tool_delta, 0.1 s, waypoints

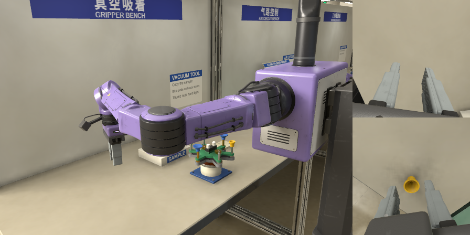R 646 538 1475, 0 100 0, -16 0 99, 40. L -207 388 853, 0 100 0, -41 0 91, 35. Base. Camera 585, -1 29 96, 100 3 0

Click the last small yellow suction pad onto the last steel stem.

R500500517500499500500 L499500500 B500500501
